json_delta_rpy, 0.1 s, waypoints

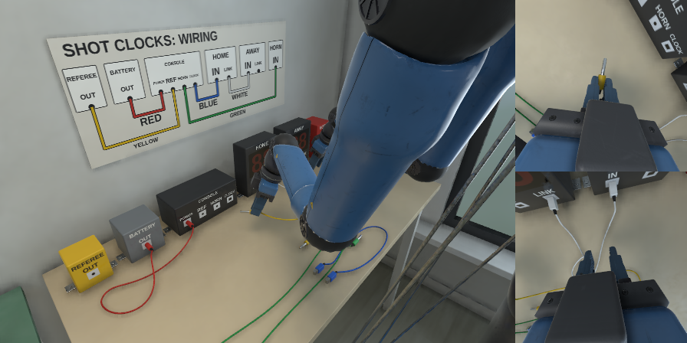R 546 -340 111, 38 0 -93, 0 -100 0, 31. L 514 4 105, 28 24 -93, 66 -75 0, 12. Base. Camera -5 495 640, 63 -60 -49, -70 -71 -3

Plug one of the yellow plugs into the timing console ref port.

{"right": {"position": {"x": 0.1, "y": 0.8, "z": 0.2}, "rotation": {"roll": 0.5, "pitch": 0.2, "yaw": 0.0}}, "left": {"position": {"x": 43.2, "y": 42.7, "z": -10.4}, "rotation": {"roll": 0.3, "pitch": -0.3, "yaw": -21.7}, "grip": 0.00}, "base": {"forward": -0.2, "left": 0.0, "turn_left": 0.0}}
